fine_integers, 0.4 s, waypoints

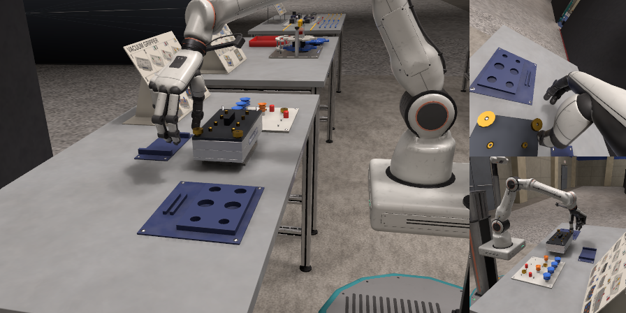R 642 162 108, 0 0 -100, 36 93 0, 77, tips 12 17 176, 34 115 178, 9 115 178, -14 57 94, -30 55 84. Base. Camera 250 1203 468, 23 -90 -37, -97 -23 -4
64173,16201,10791,-5714,-30865,5,7713,1167,1653,17571,3385,11493,17801,906,11499,17787,-1411,5729,9371,-3035,5511,8433,0,0,0

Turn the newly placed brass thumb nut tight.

62411,18802,10851,-5647,-30879,94,7502,2398,1905,17695,3383,11506,17803,901,11420,17785,-1402,5691,9322,-2980,5541,8397,-14,4,2
